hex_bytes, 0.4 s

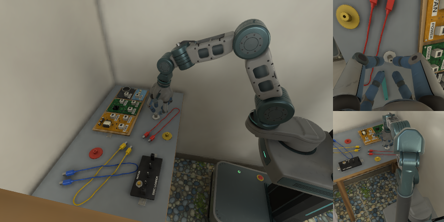R -25 527 604, -15 99 8, -45 -14 88, 33, tips 0 -26 158, 26 0 158, 0 26 157, -26 0 157. Base. Camera 596, 2 67 74, 100 -3 0

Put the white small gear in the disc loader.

85D846916990709803CAD800800800800800800800800800800800800800800800
